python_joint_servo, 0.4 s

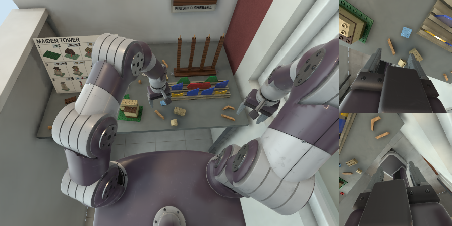R joints 35 -13 41 114 0 38 0, 281 -343 220, 1 -1 -100, -58 -82 0, 71. L joints -24 33 28 88 0 32 39, 436 18 102, 0 0 -100, 25 -97 0, 75. Torso joints 692. Base. Camera 6 -5 789, 47 -3 -88, -6 -100 0
right.servo_j([0.610, -0.224, 0.714, 1.983, 0.003, 0.656, 0.003])
right.gripper.move(0.071)
left.servo_j([-0.427, 0.568, 0.484, 1.538, -0.006, 0.551, 0.689])
left.gripper.move(0.075)
torso.move(0.692)
base.move(0.000, 0.000, 0.000)

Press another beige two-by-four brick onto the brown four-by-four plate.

right.servo_j([0.610, -0.224, 0.714, 1.982, 0.005, 0.657, 0.001])
left.servo_j([-0.620, 0.745, 0.437, 1.358, 0.008, 0.602, 0.246])
